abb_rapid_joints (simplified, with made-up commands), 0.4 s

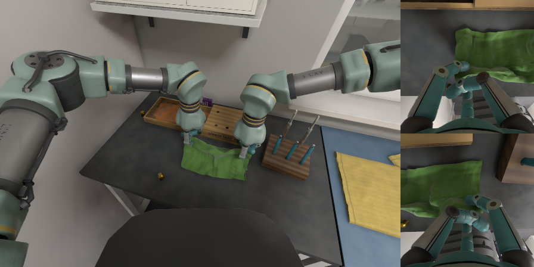R joints 108 31 -122 111 -105 75 15, 461 -151 81, 1 -1 -100, -79 -62 0, 14, tips 0 28 103, 6 1 144, -10 5 147. L joints 96 13 -106 87 -110 90 -33, 520 23 80, 0 0 -100, 19 -98 0, 14, tips 0 -29 102, 6 -1 145, -9 -5 147. Torso joints 290. Base. Head -1 47. Camera 106 -2 565, 68 -1 -74, -1 -100 0
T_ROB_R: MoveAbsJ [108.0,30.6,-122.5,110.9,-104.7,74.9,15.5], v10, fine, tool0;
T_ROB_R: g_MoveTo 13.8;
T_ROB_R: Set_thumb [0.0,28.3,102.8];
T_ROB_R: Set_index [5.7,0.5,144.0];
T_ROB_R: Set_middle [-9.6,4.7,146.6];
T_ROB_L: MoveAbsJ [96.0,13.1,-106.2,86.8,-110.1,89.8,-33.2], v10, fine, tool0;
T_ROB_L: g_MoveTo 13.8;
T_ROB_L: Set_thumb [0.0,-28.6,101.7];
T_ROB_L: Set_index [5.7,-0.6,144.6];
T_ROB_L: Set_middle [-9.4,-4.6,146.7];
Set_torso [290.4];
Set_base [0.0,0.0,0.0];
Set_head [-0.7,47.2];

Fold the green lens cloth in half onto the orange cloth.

T_ROB_R: MoveAbsJ [114.2,31.3,-121.6,112.2,-99.1,78.1,-6.7], v100, fine, tool0;
T_ROB_R: g_MoveTo 0.0;
T_ROB_R: Set_thumb [0.0,28.3,100.7];
T_ROB_R: Set_index [3.9,1.9,143.7];
T_ROB_R: Set_middle [-4.3,2.1,144.1];
T_ROB_L: MoveAbsJ [101.9,13.9,-106.0,88.7,-105.7,92.1,-51.5], v100, fine, tool0;
T_ROB_L: g_MoveTo 0.0;
T_ROB_L: Set_thumb [0.0,-28.5,101.7];
T_ROB_L: Set_index [3.8,-2.1,144.4];
T_ROB_L: Set_middle [-4.3,-2.3,144.0];
Set_base [0.2,0.0,0.0];
